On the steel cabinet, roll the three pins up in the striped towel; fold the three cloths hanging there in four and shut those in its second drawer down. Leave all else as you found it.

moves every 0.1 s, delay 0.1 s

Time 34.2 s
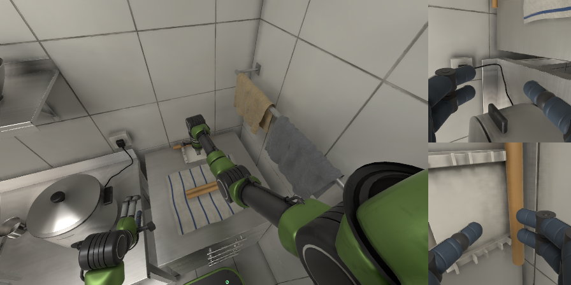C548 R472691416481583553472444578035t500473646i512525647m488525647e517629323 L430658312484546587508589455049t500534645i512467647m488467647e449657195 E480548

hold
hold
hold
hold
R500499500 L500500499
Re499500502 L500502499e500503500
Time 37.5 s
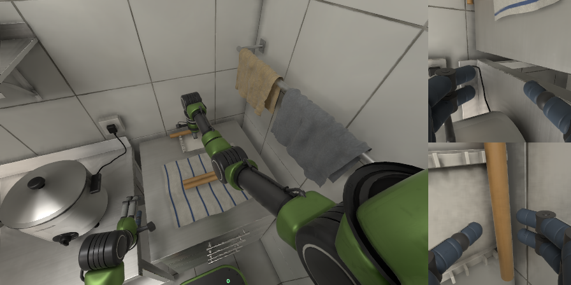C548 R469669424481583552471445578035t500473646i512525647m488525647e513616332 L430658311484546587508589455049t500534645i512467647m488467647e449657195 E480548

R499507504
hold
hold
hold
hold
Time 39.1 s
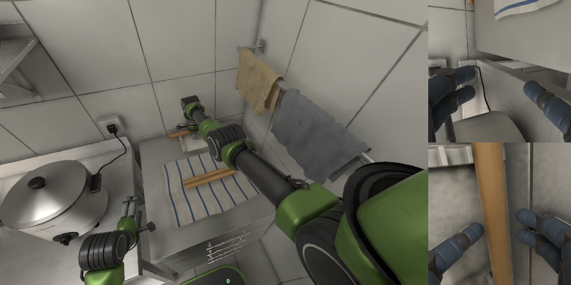C548 R467677430481583552472444578033t500475645i512525647m488525647e510601339 L430658312484546588508589455049t500534645i512467647m488467647e449657195 E480548

Rt500504500i500495500m500495500
Rt500504500i500495500m500495500
Rt500499500i500495500m500495500
Ri500495500m500495500
Ri500495500m500495500
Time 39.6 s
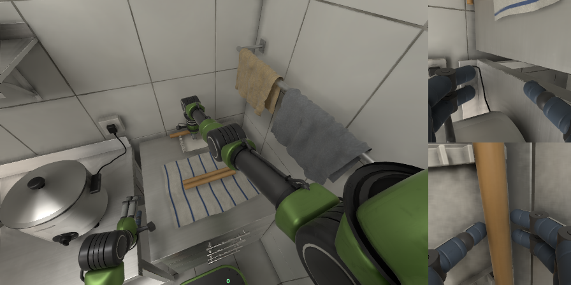C548 R467677430481583552472445578022t500478645i512517647m488517647e510601339 L430658311484546588508589455049t500534645i512467647m488467647e449657195 E480548

Ri500494500m500495500
Rt500501500i500498499m500499499
Rt500506498i500496498m500497498
Rt500510497i500494497m500494497
Rt500511496i500493497m500493497
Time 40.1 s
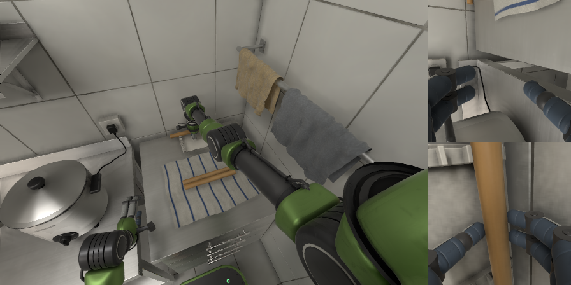C548 R467677430481583552472445578020t500478645i512515647m488515646e510601339 L430658311484546588508589455049t500534645i512467647m488467647e449657195 E480548

Rt500510497
Ri500492497m500493498
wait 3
R501496498
R501492498
R501486496
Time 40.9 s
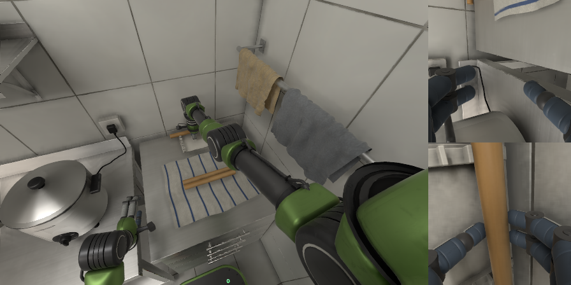C548 R467677430481583552472445578019t500479644i512515646m488515646e510602339 L430658311484546587508589455049t500534645i512467647m488467647e449657194 E480548

R502481494501500500500
R505479487502500501500
R508480478504500501500
R513484466505500502500
R517488454506500502500
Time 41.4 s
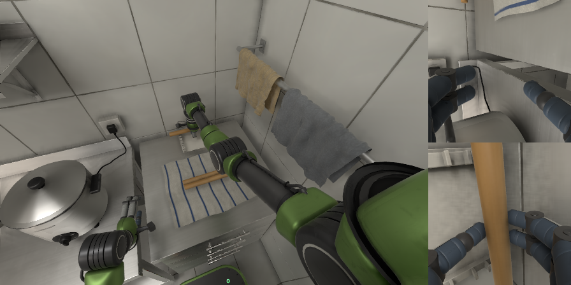C548 R469670426480582554472443577019t500479644i512515646m488515646e514619330 L430658311484546587508589455049t500534645i512467647m488467647e449657194 E480548

R521492446507500503500
R522496442507500503500
R522499442507500503500
R521501444507500502500
R518501453507500502500
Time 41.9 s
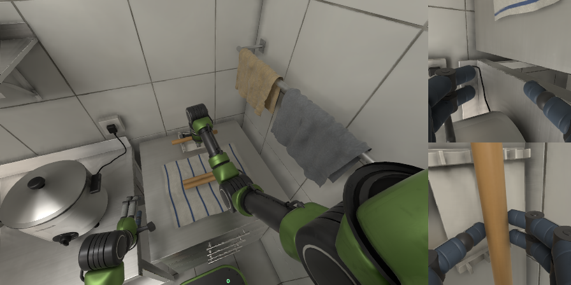C548 R477668406477576561474435571019t500479644i512515646m488515646e523643309 L430658312484546588508589455049t500534645i512467647m488467647e449657195 E480548

R513501464
R509500477503500501500
hold
R502500495
hold
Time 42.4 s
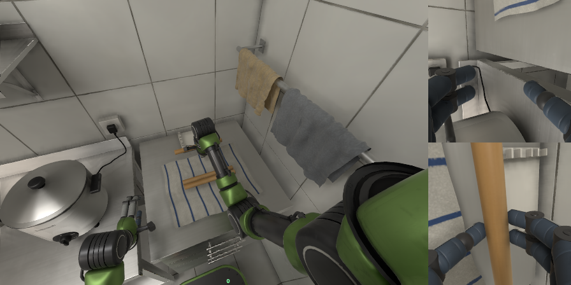C548 R481669394476572565475431568019t500479644i512515646m488515646e527650300 L430658312484546587508589455049t500534645i512467647m488467647e449657195 E480548

hold
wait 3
R501499499 L500498499
Re501497499 L500496499e500497500
Re501494498 L500492499e500493500
Re502491497 L501489499e500489500
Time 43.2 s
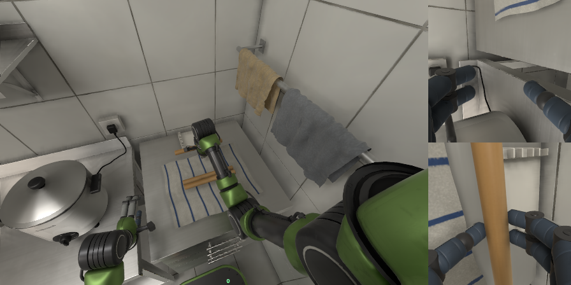C548 R481670394476572565475431568019t500479644i512515646m488515646e528650299 L430658312484546588508589455049t500534645i512467647m488467647e449657195 E480548

Re502489496 L501486499e500486500
Re502486495 L501484499e500484500
Re503484495 L500481499e500481500
Re503482494 L500478499e500479500
Re503480494 L500476499e500476500
